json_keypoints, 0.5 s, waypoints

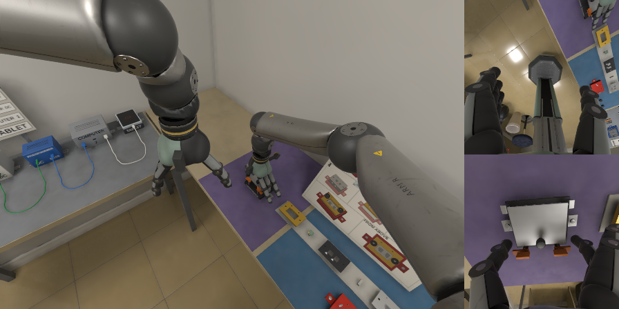R 638 -104 895, -2 -1 -100, -81 -59 2, 100, tips 0 -60 145, 23 101 131, 0 57 147, -23 100 132. L 402 87 1225, 0 0 -100, 0 -100 0, 126, tips 0 76 145, 23 -74 147, 0 -74 147, -23 -74 147. Base. Camera 137 1 1588, 69 0 -72, 0 -100 0
{"right": {"points": [640.3, -102.8, 1014.7, 686.6, -68.8, 893.5, 589.9, -139.6, 896.0], "thumb": [0.0, -60.4, 145.2], "index": [23.0, 100.7, 130.9], "middle": [0.0, 57.3, 146.9], "ring": [-23.0, 99.8, 131.7]}, "left": {"points": [402.5, 86.8, 1344.9, 402.2, 13.8, 1224.9, 402.2, 159.9, 1224.9], "thumb": [0.0, 75.7, 144.9], "index": [23.0, -74.0, 146.6], "middle": [0.0, -74.0, 146.6], "ring": [-23.0, -74.0, 146.6]}, "base": [0.0, 0.0, 0.000]}

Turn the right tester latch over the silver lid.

{"right": {"points": [637.1, -103.7, 1042.5, 684.8, -78.9, 921.5, 585.1, -130.5, 923.7], "thumb": [0.0, -55.1, 145.3], "index": [23.0, 102.6, 128.7], "middle": [0.0, 52.5, 147.0], "ring": [-23.0, 103.1, 129.1]}, "left": {"points": [402.4, 86.7, 1345.1, 402.0, 13.6, 1225.1, 402.0, 159.7, 1225.1]}}
